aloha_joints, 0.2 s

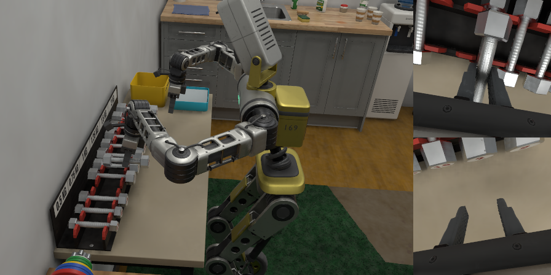R joints 87 65 -79 127 87 -93 62, 373 -241 134, 14 0 -99, 0 -100 0, 46. L joints 87 42 -82 104 77 -90 62, 487 163 124, 24 0 -97, 1 -100 0, 19. Torso joints 372. Base. Camera 223 1333 942, 0 -86 -52, -100 -3 5
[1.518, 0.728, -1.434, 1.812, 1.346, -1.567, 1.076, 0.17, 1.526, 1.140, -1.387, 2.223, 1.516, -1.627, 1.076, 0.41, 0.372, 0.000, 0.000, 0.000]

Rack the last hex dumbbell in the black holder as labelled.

[1.509, 0.774, -1.422, 1.689, 1.348, -1.526, 0.901, 0.00, 1.520, 1.141, -1.388, 2.228, 1.510, -1.623, 1.080, 0.41, 0.375, 0.000, 0.000, 0.000]
